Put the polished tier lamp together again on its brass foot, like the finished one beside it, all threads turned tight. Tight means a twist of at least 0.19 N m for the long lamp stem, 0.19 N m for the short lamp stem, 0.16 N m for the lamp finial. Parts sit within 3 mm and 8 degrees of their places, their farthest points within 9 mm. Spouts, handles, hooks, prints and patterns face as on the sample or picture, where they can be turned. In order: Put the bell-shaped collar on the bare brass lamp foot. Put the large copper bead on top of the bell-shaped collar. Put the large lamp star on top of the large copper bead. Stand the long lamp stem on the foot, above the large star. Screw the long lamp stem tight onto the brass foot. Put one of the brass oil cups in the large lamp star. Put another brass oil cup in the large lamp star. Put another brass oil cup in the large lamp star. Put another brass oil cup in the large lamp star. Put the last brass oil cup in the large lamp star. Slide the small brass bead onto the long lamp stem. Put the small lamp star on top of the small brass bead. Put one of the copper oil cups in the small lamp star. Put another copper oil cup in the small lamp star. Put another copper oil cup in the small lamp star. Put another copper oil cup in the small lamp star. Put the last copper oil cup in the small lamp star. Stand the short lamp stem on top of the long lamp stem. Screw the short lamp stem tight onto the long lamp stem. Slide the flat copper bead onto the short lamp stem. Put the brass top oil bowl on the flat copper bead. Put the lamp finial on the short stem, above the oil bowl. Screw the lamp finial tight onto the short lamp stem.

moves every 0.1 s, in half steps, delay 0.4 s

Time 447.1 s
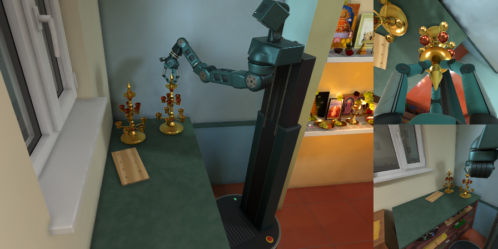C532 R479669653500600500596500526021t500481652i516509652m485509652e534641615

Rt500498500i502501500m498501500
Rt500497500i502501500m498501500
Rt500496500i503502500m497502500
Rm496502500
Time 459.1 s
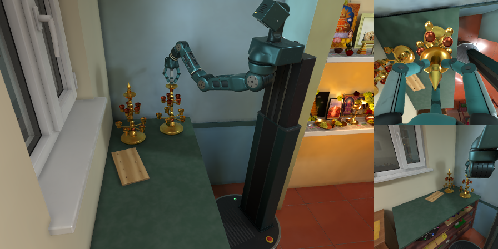C532 R479669653500600501589501454030t500476652i520511653m480511652e532652608

R501500502498392501500t500501500i499500500
R500498500499396503500t500505500i495497500m503498500
R500498500499404503500
R499498498499420503500t500505500i495497500
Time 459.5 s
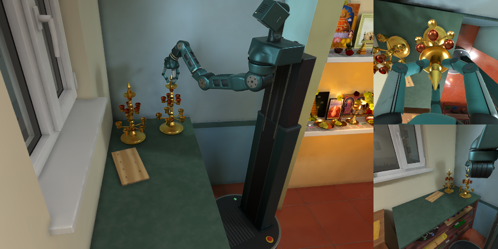C532 R479669653501600501599499484033t500475652i521512653m479512652e533650610

R500498500500458500500t500505500i496498500m504498501
R500500500500500500500t500500499i499500499
R500500500500544500500t500500499m504498500
R502502499500572500500t500504498i494497497m503498498
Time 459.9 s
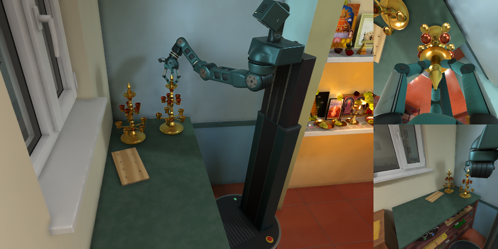C532 R479669653500600500584500554026t500479653i518510653m481511652e534637615

R499502498500590500500t500509497i490494496m506497496
R499500498500602500500
R499500498500608500500t500503499i497498499m502499499
R499500498502608499500t500498500i502501500m500500501
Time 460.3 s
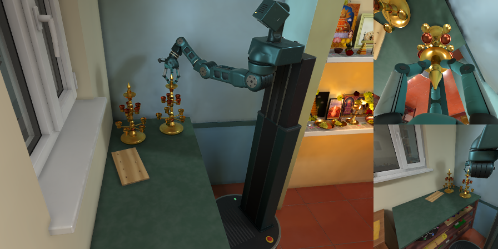C532 R479669653500600500589500546023t500479652i517510653m484509653e534635616

R500500500502576499500t500497500i503502500m499501501
R500500500500528500500t500497500i503502500m498501501
R500500500499472498500t500497500i503502500m498501500
R501500502499424498500t500496500i504502500m497502500
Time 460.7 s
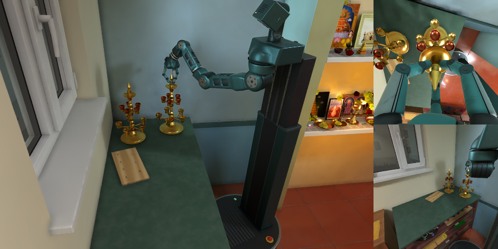C532 R479669653500600500597500475021t500480653i516509652m484509652e533649611

R501500502500398500500t500498500m496503500
R501500502499392503500t500502500i499499500m502499500
R499498498499396503500t500505500i496498500m505497499
R500498500500404500500t500505500
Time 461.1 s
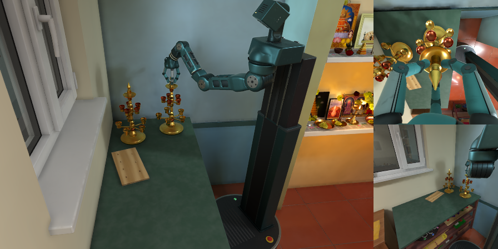C532 R479669653501600500595500468028t500476653i519511652m482510653e532651609

R499500498500424500500t500505500i496498500m504498500
R500500500499460503500t500505500i496498500
R500500500500504500500t500503498i496498498m504497498
R501500502500548500500t500506497i491495495m509495495
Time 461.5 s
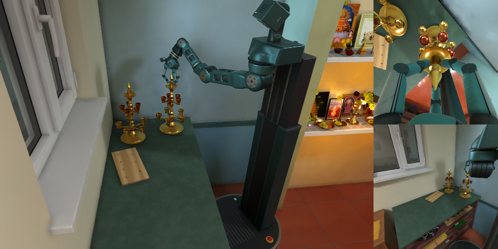C532 R479669653500600500591500542026t500478653i519511652m483510653e534641615

R500502500500576500500t500508495i489494493m512493493
R500500500500592500500i489494495
R500498500500602500500t500507497i492495496m509495495
R500498500502608499500t500503499i497498498m504498498
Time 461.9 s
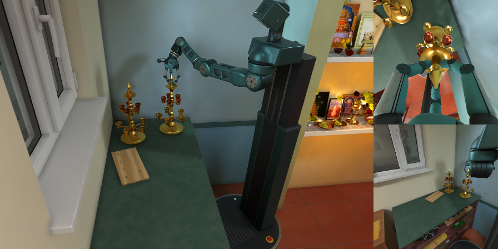C532 R479669653500600500582500557022t500480653i517510653m484509653e534632616

R502498499502606499500t500499500i501500500m499500500
R500498500500572500500t500499500i501501500
R500500500500524500500t500498500i501501500m499501500
R502500499500466500500t500497500i502501500m498501500
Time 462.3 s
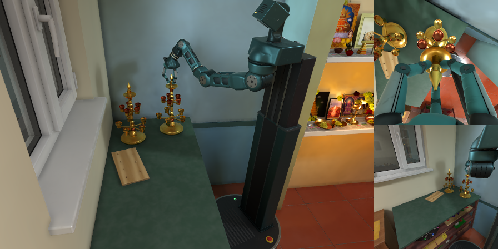C532 R479669653500600500600500493021t500481652i517510652m485509652e534647612

R502500499500420500500t500496500i503502500m497502500
R501500502500398500500
R500500500500392500500t500501500i499500500m502499500
R500500500500398500500t500505500i497498500m505497500
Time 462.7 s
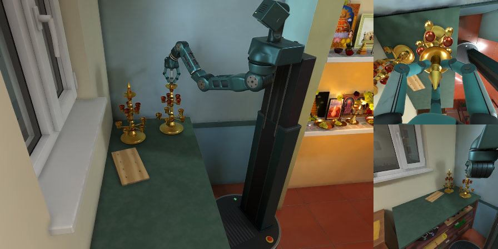C532 R479669653500600500590500457025t500479652i518511652m483510653e532651608

R500498500499404503500
R499498498499426503500t500505500i496498500
Rt500499500i496498500m501500499
R501500502500510500500t500501500i499499500m503498499
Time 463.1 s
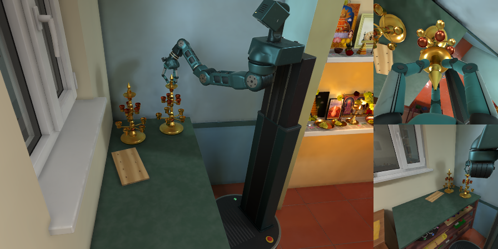C532 R479669653501600501596499527029t500476652i520512652m482511653e534645613

R501500502500552500500t500504498i495497497m507496496
R500502500500578500500t500506498i494497497m508495497
R500502500500594500500t500507497i494496497m509495496
R500500500500602500500t500505498i495497498m507496497
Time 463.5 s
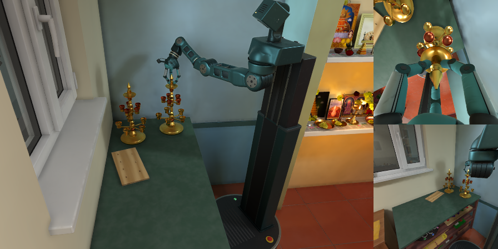C532 R479669653499600500578500563023t500479653i518510653m484509653e534632616

R500500500499608498500t500502499i498499499m503498499
R500500500500604500500t500499500i501500500m499500500
R500500500502566499500t500498500i501501500m499501500
Rt500498500i502501500m498501500
